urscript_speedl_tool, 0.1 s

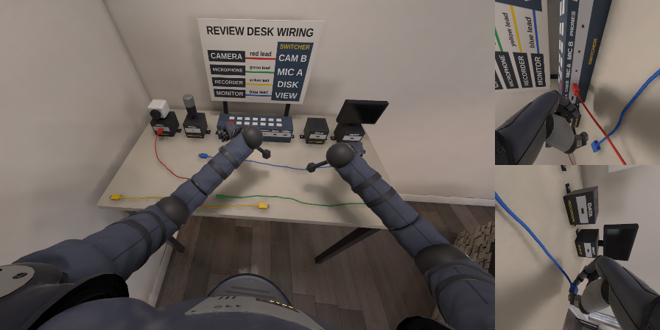R 397 521 408, 69 71 -11, 15 0 99, 7, tips 15 31 124, 16 61 125, 7 45 63, -10 43 56, -22 42 51. L -101 521 518, -70 71 9, -13 0 -99, 20, tips 15 -23 124, 15 -71 126, 7 -43 74, -10 -40 66, -21 -39 60. Camera 1428, 0 79 62, 100 0 0

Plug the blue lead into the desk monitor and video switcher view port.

speedl(in_tool([-0.149, 0.013, 0.141, -0.07, 0.00, -0.08]), a=5) # right
rq_move(255) # right
set_thumb([0.000, 0.000, 0.000]) # right
set_index([0.000, 0.000, 0.000]) # right
set_middle([0.000, 0.000, 0.000]) # right
set_ring([0.000, 0.000, 0.000]) # right
set_little([0.000, 0.000, 0.000]) # right
speedl(in_tool([0.106, -0.010, -0.101, -0.06, 0.00, -0.06]), a=5) # left
rq_move(203) # left
set_thumb([0.000, 0.000, 0.000]) # left
set_index([0.000, 0.000, 0.000]) # left
set_middle([0.000, 0.000, 0.000]) # left
set_ring([0.000, 0.000, 0.000]) # left
set_little([0.000, 0.000, 0.000]) # left
